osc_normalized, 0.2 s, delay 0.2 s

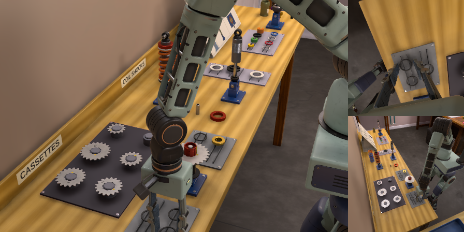R 376 236 27, 0 -1 -100, 100 -2 0, 49. Base. Camera 68 949 806, 32 -79 -53, -93 -38 0

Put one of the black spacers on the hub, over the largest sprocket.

[0.000, 0.000, 0.000, 0.000, 0.000, 0.000, 0.46, 0.000, 0.000, 0.000]
